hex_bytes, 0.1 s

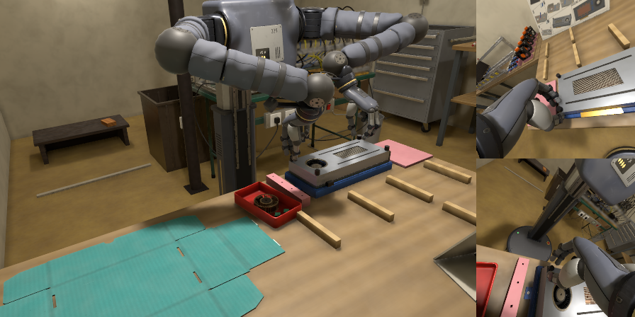R 128 389 846, 0 100 1, -21 -1 98, 20, tips 15 29 124, 24 65 125, 7 64 126, -10 40 66, -21 39 59. L 349 390 973, -1 100 -1, -77 0 64, 20, tips 15 -29 124, 24 -64 125, 6 -64 125, -10 -41 66, -22 -39 60. Base. Camera 468, -2 43 90, 100 4 0

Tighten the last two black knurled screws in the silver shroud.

80680280480880C578CAB8008008008008008008008008008008008008008008007FC7FF7F7802800576CA6800800800800800800800800800800800800800800800800800800
